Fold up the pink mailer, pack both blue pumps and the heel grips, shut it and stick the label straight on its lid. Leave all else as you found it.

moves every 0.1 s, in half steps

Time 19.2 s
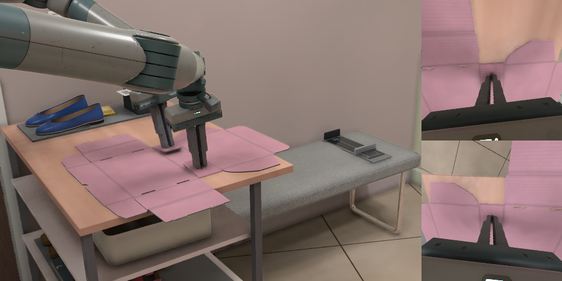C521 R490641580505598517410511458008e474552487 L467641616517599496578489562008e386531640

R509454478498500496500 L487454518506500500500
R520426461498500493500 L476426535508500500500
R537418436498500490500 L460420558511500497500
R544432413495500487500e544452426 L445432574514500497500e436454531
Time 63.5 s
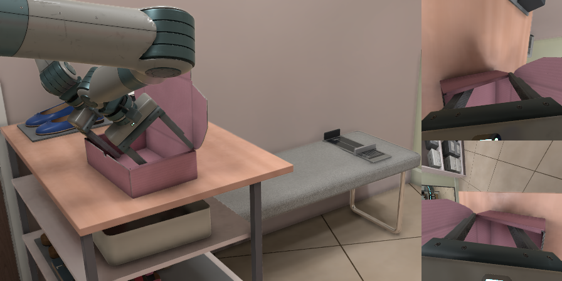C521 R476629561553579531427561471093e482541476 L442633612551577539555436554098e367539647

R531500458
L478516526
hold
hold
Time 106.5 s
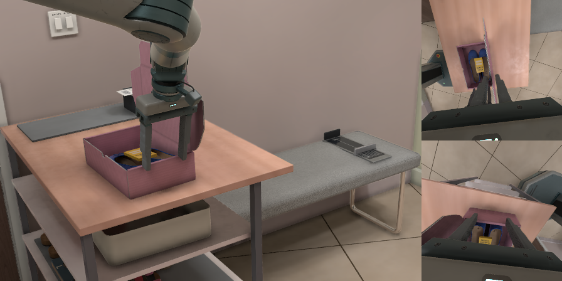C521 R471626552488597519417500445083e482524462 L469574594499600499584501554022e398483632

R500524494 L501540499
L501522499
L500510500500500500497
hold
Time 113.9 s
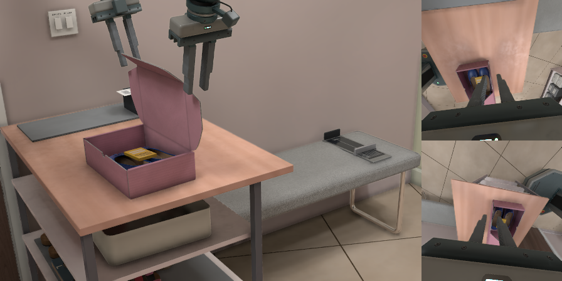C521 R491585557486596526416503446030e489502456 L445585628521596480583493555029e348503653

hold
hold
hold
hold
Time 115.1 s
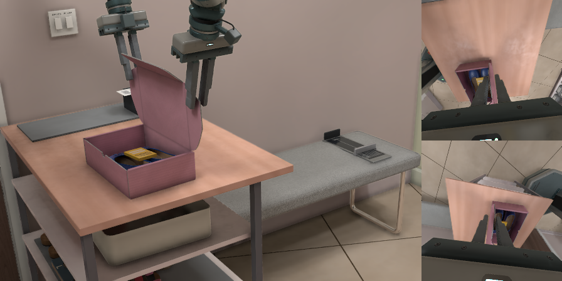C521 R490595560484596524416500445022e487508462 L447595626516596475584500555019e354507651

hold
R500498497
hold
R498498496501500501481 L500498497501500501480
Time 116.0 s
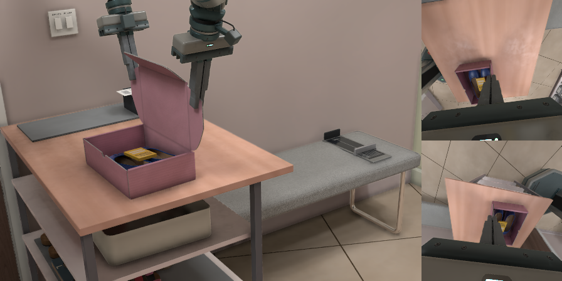C521 R490595560484596524416500445002e486509462 L447595626516596476584500555001e355507651

R494498497501510499500 L496498496500490500500
R491498495503522500500e504492493 L494498492501478499500
R490498493503532500500e505490488 L491498489501468499500
R486498492503540500500e505494483 L490498488501460499500
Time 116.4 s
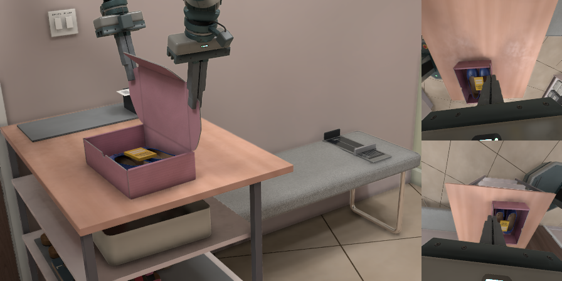C521 R489595559488596526410501457002e487507460 L446595625520596478576499565001e352507651

R484498494503544500500e504498484 L488498486500456500500
R484498494503548500500e504494487 L489498485500454500500
R483498495503548500500e502496491 L488498484500452500500
R483498495503550500500 L489498482500452500500
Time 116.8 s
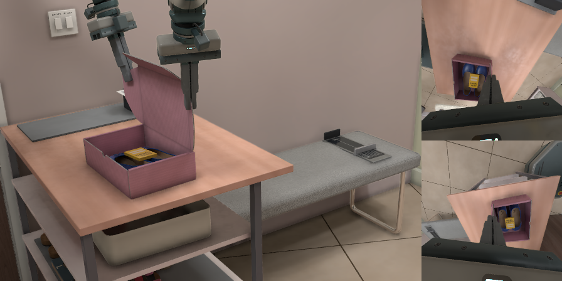C521 R487595559497596529402502483002e488505457 L444595623526595485555498583001e348506652

R483498495503548500500 L491498483500450500500
R481498497501548501500 L492498482500452500500
R483498498501548501500 L492498482500452500500
R482498499503548500500 L492498482500452500500
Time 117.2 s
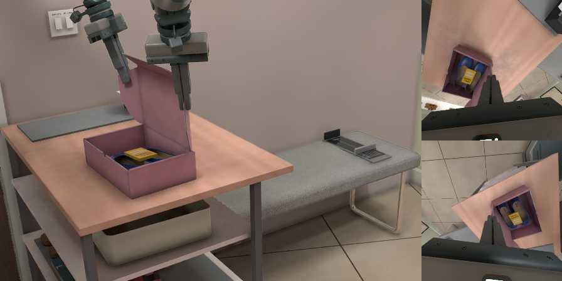C521 R484595558505595530401502511002e488506456 L443595621530595493530498595001e345507652

R482498499503548500500 L495498482499452499500
R483498501503548500500 L495498482499452499500
R483500501503548500500e494512521 L496498483499452499500
R483500504503548500500 L498498482499452499500
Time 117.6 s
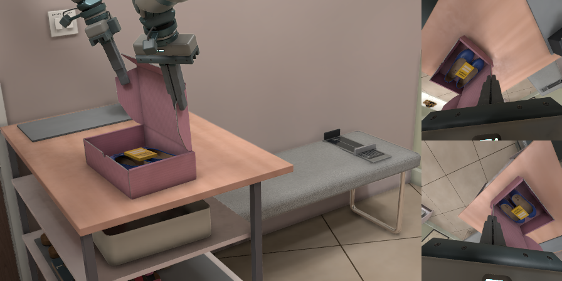C521 R482595559514595529408502539002e487508458 L442595618532595501502498600001e346509652

R485498505501548501500 L499498483499452499500
R487498505501548501500 L502498483499452501500
R487498505501548501500 L502498483497452500500e535512491
R489498506501548501500 L502498483497452500500
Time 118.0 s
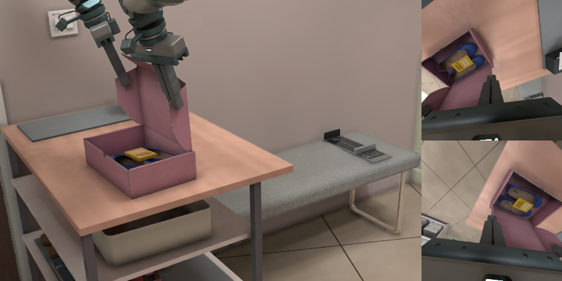C521 R479595560521595524422501563002e486510463 L443595616531594510473499596001e349512651

R488498508503548500500 L502498483499452499500
R486500506506546497500 L501500482501454496500
R482502502508544494500e487520529 L495502479502456491500
R474508495514538485500 L488506475508462483500
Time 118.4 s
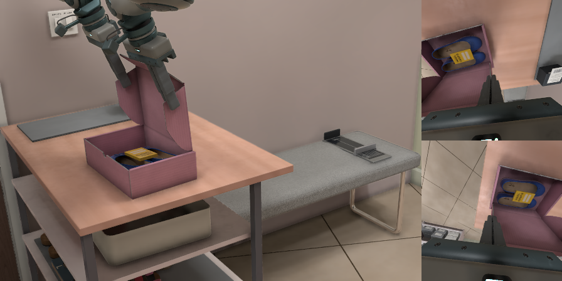C521 R477595561529593521442500582002e484514468 L443596613531593519448500586001e354516649

R468512487517532478500 L479512473512468475500
R464518480523522469500 L470518470517478467500
R461524475525514466500 L465524470520486464500
R461528475525506464500 L462528473523494464500
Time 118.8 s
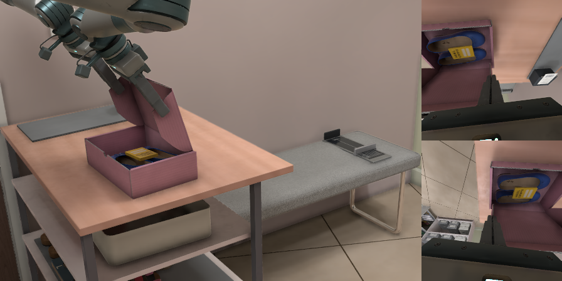C521 R471599559548583529453497588002e481521469 L439599609546582533438502579001e351524647

R464530475525502464500e475564501 L462530473523498464500
R465534476524500462500 L462534476524500462500e465566476
R468536476524500459500 L464536477525502464500
R471538476524498459500 L468540479525504464500
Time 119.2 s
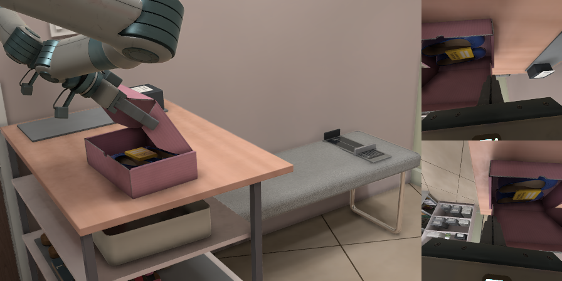C521 R466605555566564540451495587002e477533469 L433604605563563545439504579001e345536643

R475540477521496459500 L471542481527504465500
R478540480520496461500 L474540484527504468500
R481536482517496464500 L477538487524506471500
R484528485513498471500e460560493 L480530490520504478500e489540474
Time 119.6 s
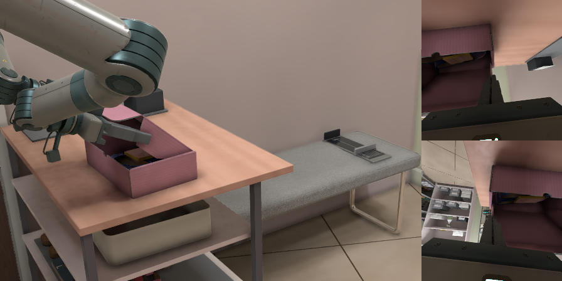C521 R462611552576542549447497585002e469546469 L429611603575542551443503582001e340548636

R488518489509498481500e468550487 L486522492514504485500
R494510492 L491512495507502493500
hold
R500498497501502499500
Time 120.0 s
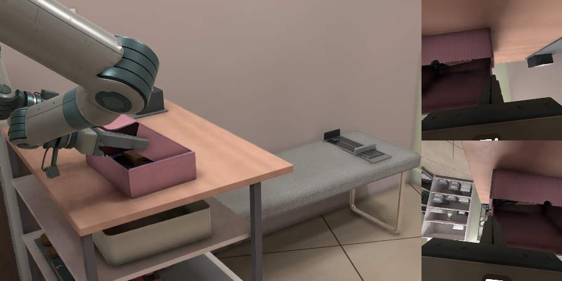C521 R461613551578536551446498584002e466552467 L427613602578536552443502582001e339552634

R500498497
hold
hold
L497500497501502501510
L491496495503502503520
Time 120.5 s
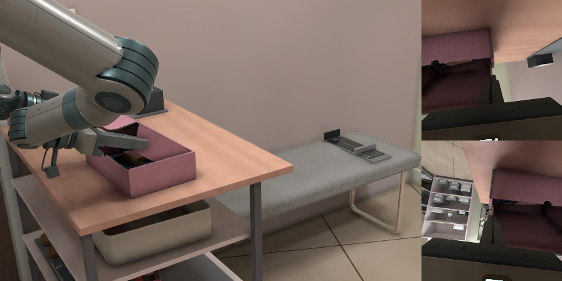C521 R461613551578536551447498584002e465552467 L427613602578536552444502583012e339552634

L473484486506506505500
L452470481506510511500
L439460504506520520500
L440458532505528524500e432394565
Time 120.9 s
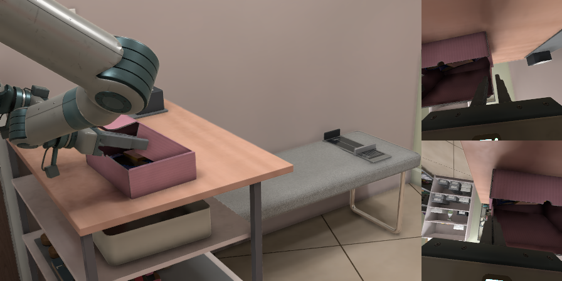C521 R461613551578536550447498585002e465552467 L421610600578539549448496586021e334548636

L455460551507532528500e429370571
L472466548505534529506e437372559
L493468531508534529500e452392543
L505472515508534529503e469406534
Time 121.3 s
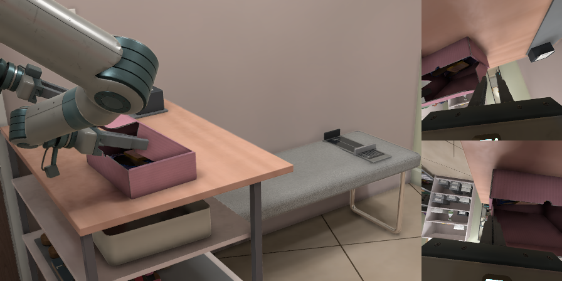C521 R461613551579536550447498585002e465552467 L415604609579550535467486593027e323528647

L512472508508534529500
L514472505510534531504
L514472505510534531500
L514474502510536531505
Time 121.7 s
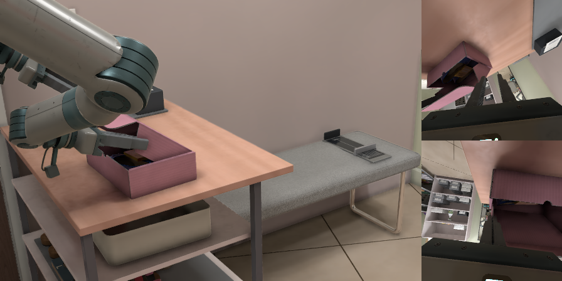C521 R461613551579536550447498585002e465552467 L417600610574563523490476597034e320515651

L515478492508536529500
L515482484508534529506
L515484475508534529500
L514486473510534531506
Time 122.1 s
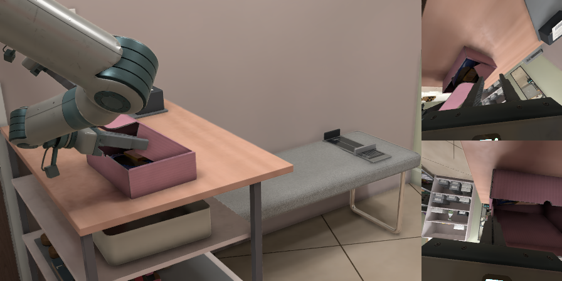C521 R461613551579536550447498585002e465552467 L420597609566574512514472595045e322507653

L513488471510534531500
L514488470511534529507
L521490462511534529500e589460506
L530492449510534531509
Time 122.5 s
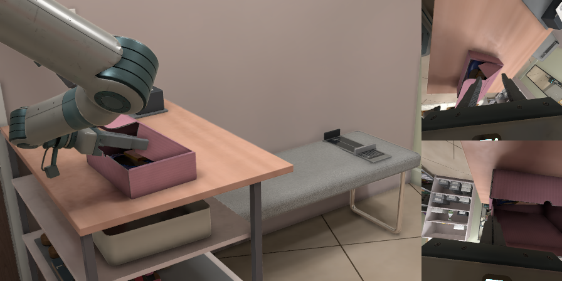C521 R461613551579536550447498585002e465552467 L423595604554584505538471588058e332501654

L545496427510532531500
L558500407510530528510
L568504394508530527500
L572506389508530527509e694476442
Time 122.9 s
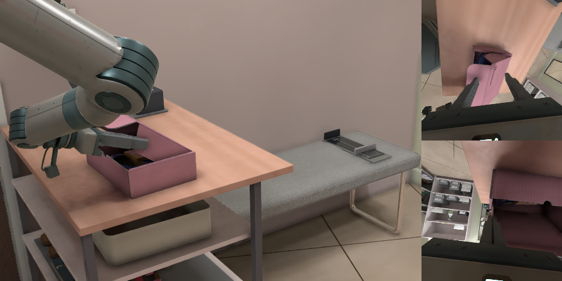C521 R461613551579536550447498585002e465552467 L432595590540592500558475577077e359497651

L572506389508530527500e689474427
L570506391510530525504e682474412
L566508395508528524500e662476407
R499498499501500499510 L560512405507526522500e636482411
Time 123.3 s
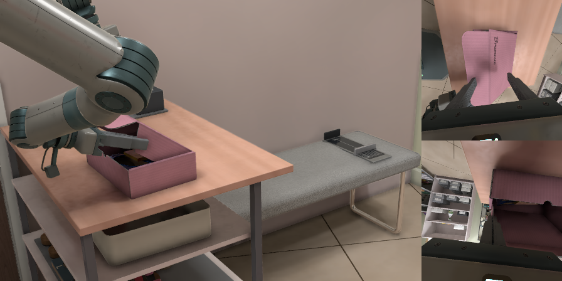C521 R461613551579536550447498585002e465552467 L444597572525597500574481564090e390492638

R498498496501498499508e501504493 L544514429505520518500
R495496493499496499520e498506482 L528512452505514513500
R481484482494494497500e494512462 L515504475503508506500
R466476469489490498494e496520445 L504504487
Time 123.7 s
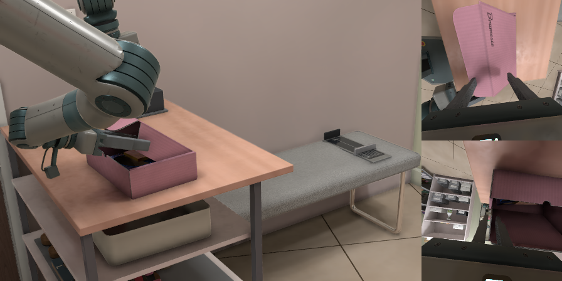C521 R460613550578536551445499584022e465553465 L451599563516599500582487556090e404490627

R473476456485484508500e520498431
R491484451484480518493
R517504461481478526500
R529524478480478531495 L500500500500500500500
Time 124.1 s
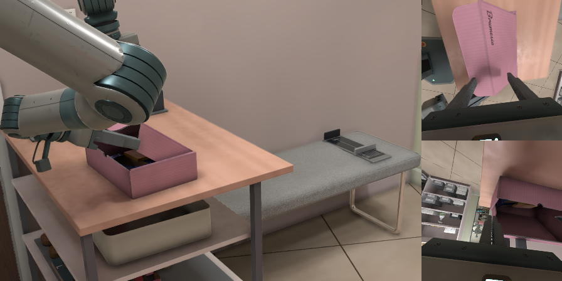C521 R458611543569547555437502578003e470551453 L451599562516599500582487556090e405490627

R536540506479480529500e548430471
R534548525480482528500e537438498
R527542533484486520500
R518530525486490515500
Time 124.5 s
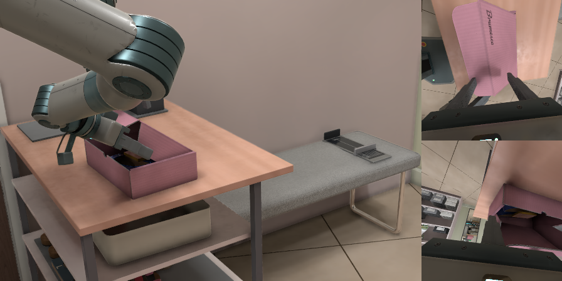C521 R464618546555563555429500570000e477540450 L451599562515599500582487556090e405490627

R508516512
R503504506
hold
hold
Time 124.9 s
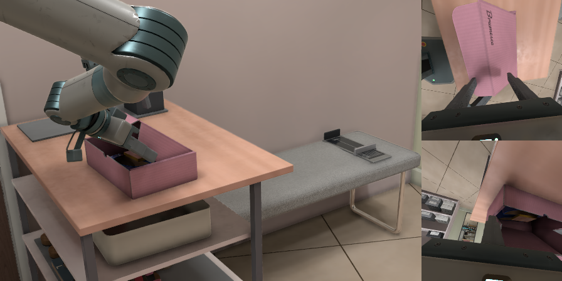C521 R465620547551567554427500568000e478538451 L451599562515599500582487556090e405490627

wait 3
R497500500
hold
hold
R497498500
hold
hold
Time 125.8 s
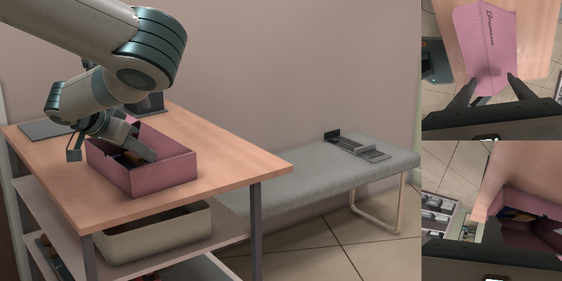C521 R465620548551567554427500568000e478539451 L451599562515599500582487556090e405490627

R499506501
R499516501
R499526501
R499528501500498500500 L499500499
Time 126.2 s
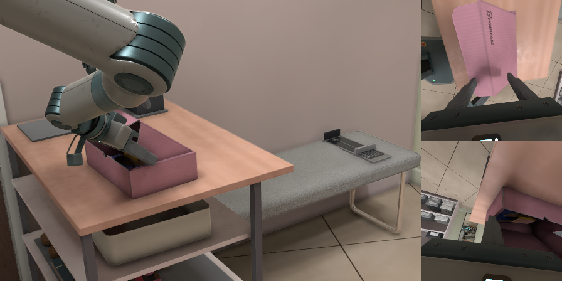C521 R465623548551567554427500568000e477540451 L451599562515599500582487556090e405490627

R500526500e494510503 L501508499
R500528500e495508506 L506518500500498500500
L509530502500498497500
L510540504
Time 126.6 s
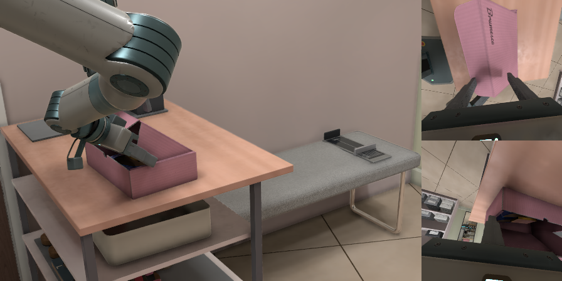C521 R465624548551565556427500568000e476541451 L451602562516599500582487556090e405492626

R500526497 L513546507
L516548509503500497500
L519548512504500496500
L519546512
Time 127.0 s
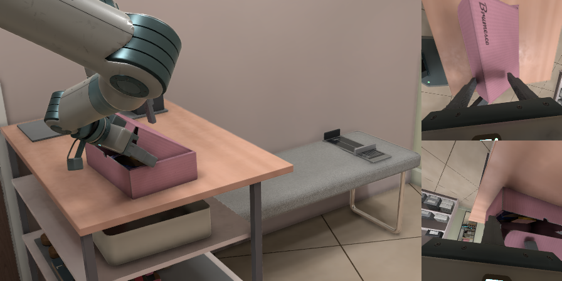C521 R465624548551565556427500568000e476541451 L453610563517599501582485556091e406498625

L513546509504498493500
L506546505504498493500
L499546499504498490500
L490544493
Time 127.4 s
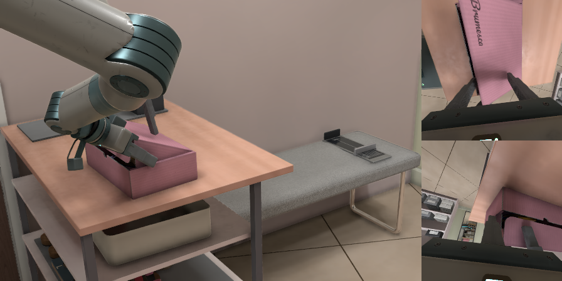C521 R465624548551565556427500568000e476541451 L454618564520598503581482556091e406504624

L480532487504500493500
L471522481
L461520475499500504500
L455520469493500513500
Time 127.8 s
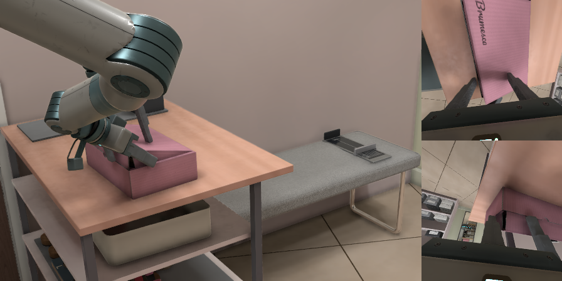C521 R465624548551565556427499568000e476541451 L450622561521598505580480556091e406510623

L461522472492500517500
L469524477
L480524487
L484524491e504512493
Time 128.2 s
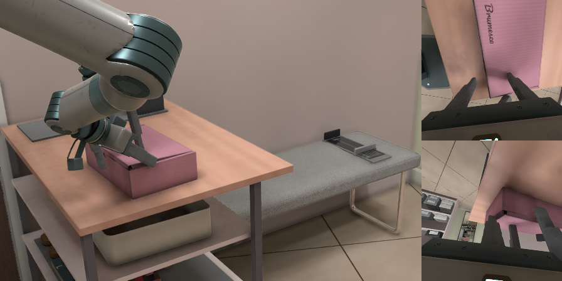C521 R465624548551565556426499568000e476541451 L445625557516599502581486556091e407512621

L488520495497500503500
L491516495
hold
hold
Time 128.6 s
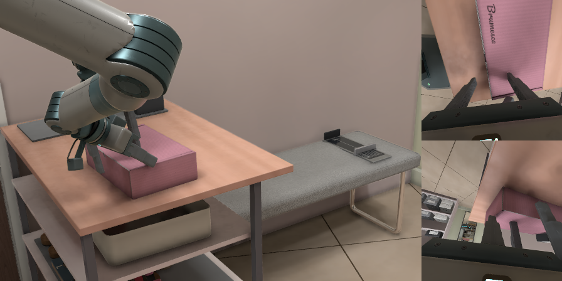C521 R465624548551565556426500568000e476541451 L444627557515599502581486556091e407513621

hold
R500516497 L496492499
R501504496 L493476502499502501477
R503486494493498505500 L483452522504500498500
R505468494492494503500e523456499 L471430547513500495460
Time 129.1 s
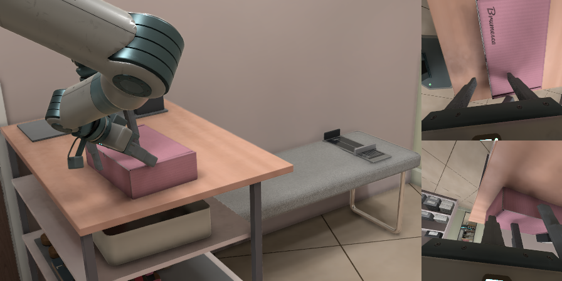C521 R465623548550566555426499568000e477541451 L444624558515599502582486556090e406511622

R507462495487484505500e533434500 L455420573519500491460
R507464498485476508500e538416503 L446422589523500486460
R506474500481470509500 L439442604523500481500e411486573
R507478501479466511500 L440466616522500476464e384510581
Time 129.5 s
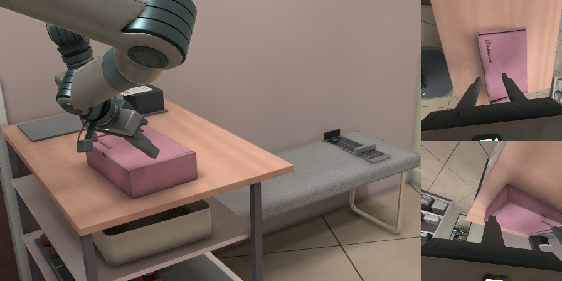C521 R466618548541573555419502559000e483528451 L436611572523596514580474554050e398503631

R507478501478464512500 L440484624520500475500e354538585
R507478501478464512500 L439492626519500474500e332548579
R508478500478464512500e522404515 L439494626519500474500e322544570
R506478500478466512500e515416516 L440496627520502472500e323528557
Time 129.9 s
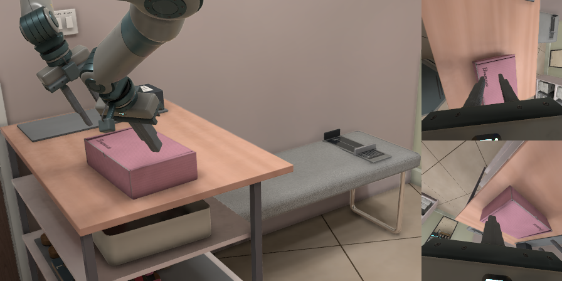C521 R468614548525582552408502540000e488511453 L426609593537590523575457550040e370510646

R504484504478464509500e508428527 L446500627521502468500e321526542
R502488513480464506500e503434544 L452504629523502466500e329516530
R501492523480464501500e497442560 L459508631523500464500
R498496528480464498500e490448573 L463510635524500462500
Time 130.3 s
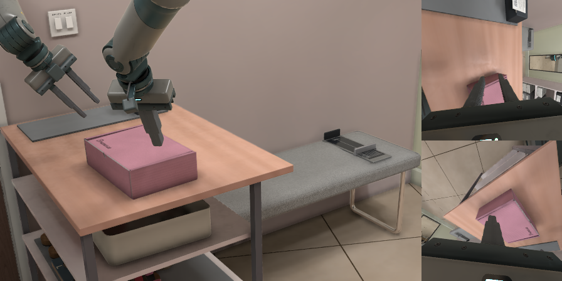C521 R469612550511588545402502519000e489500458 L417610615553578534565438543040e341513652

R497498530479462497500e486450577 L465512633525500461500
R497500527480462498500e482456579 L463510632527502462500
R497500527480462498500e479464576 L463510629525502464500e440504494
R498498528479464497500e479476570 L469510629525502464497e442510493
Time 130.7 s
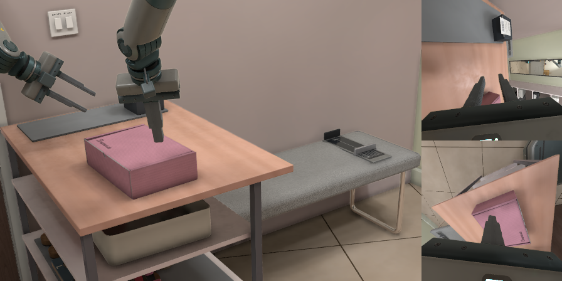C521 R468612556503593536400505497000e486492471 L411612638568559544550419532040e323513652

R498498528479464497500e480494560 L481514630521502465500e464518492
R498498528480462495500e482512549 L491518631520502469500e479518494
R497498527481462497500e483524539 L501520632519502471500
R495498526480462498500e483538536 L507522631519500474496
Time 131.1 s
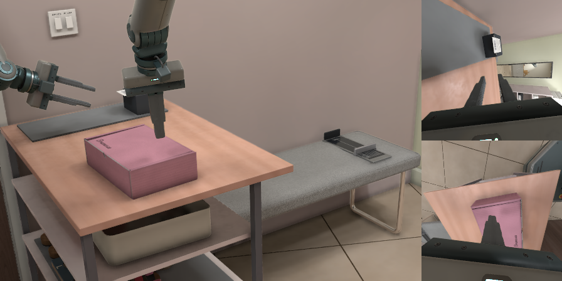C521 R468612561499597525403505475000e483492480 L409616661578540548533408521037e319516650

R498498526480462498500 L510524631516500474500
R497498524479462497500 L512524628516500474500
R497496524481464497500 L521522619515500478500
R495496523484468496500 L527522604512498484500
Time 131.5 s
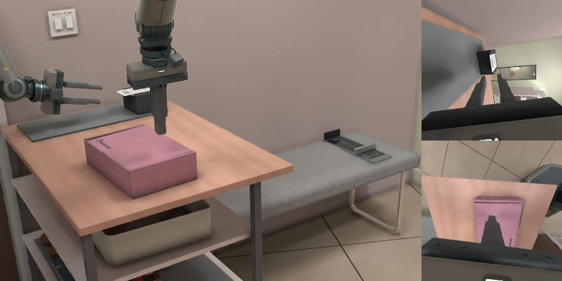C521 R468612566496599512411502454000e479497487 L411621684583523551519403512033e325525648

R499498516489476498500 L534514575507498490500
R500498508491484498500 L533510544
L525502517
L513498504
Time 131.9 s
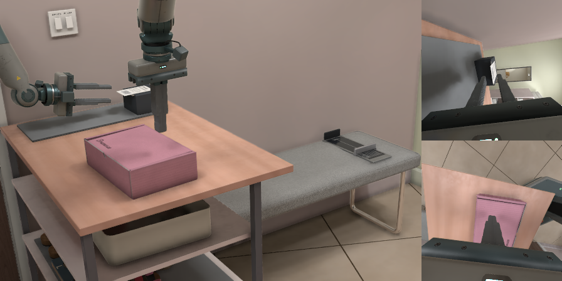C521 R468612568496600506417500444000e476499492 L416623694584517551515402509033e331532646

R499498499
hold
hold
hold
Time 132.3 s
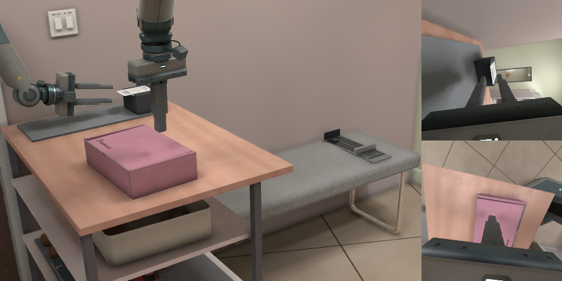C521 R468612569496600505417500444000e476499493 L417623694584518552515402510033e331532646

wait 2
R500496494 L501496496
Le513502498
hold
L498496496
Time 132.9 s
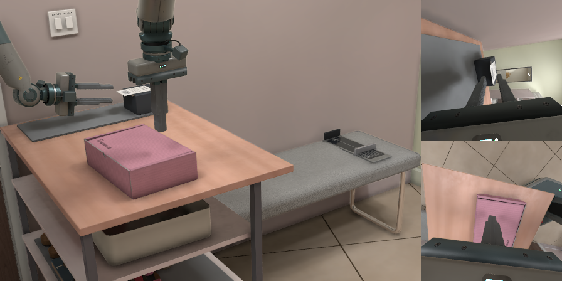C521 R468611568496600505417500444000e476498492 L417623694584518552515402510033e332531646

hold
hold
L499496499
L503496500501500499497
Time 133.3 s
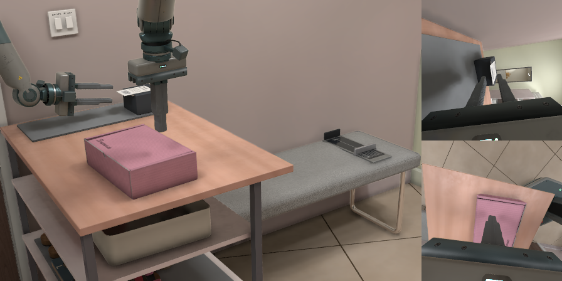C521 R468612568496600505417500444000e476498492 L417623694584518552515402510033e332531646

L510498504500500500500
L522500509
L533502517500498503500
L539502520500498503495
